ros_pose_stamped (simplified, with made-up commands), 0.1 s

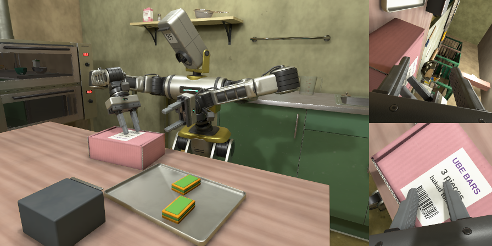R 498 -59 944, 19 47 -86, 93 -36 1, 37. L 463 66 986, 91 -35 -24, 26 1 97, 60. Base. Camera 1175 454 1201, -88 -40 -27, -42 91 1
right_pose: {position: {x: 0.4977, y: -0.0594, z: 0.9443}, orientation: {x: -0.796, y: -0.546, z: -0.217, w: 0.145}}
right_gripper: {position: 0.0374}
left_pose: {position: {x: 0.4630, y: 0.0659, z: 0.9856}, orientation: {x: 0.626, y: 0.477, z: 0.324, w: 0.525}}
left_gripper: {position: 0.0601}
base: {forward: 0.0000, left: 0.0000, turn_left: 0.000}

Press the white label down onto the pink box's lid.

right_pose: {position: {x: 0.4968, y: -0.0596, z: 0.9473}, orientation: {x: -0.796, y: -0.546, z: -0.214, w: 0.145}}
left_pose: {position: {x: 0.4639, y: 0.0712, z: 0.9866}, orientation: {x: 0.626, y: 0.478, z: 0.323, w: 0.524}}
left_gripper: {position: 0.0651}
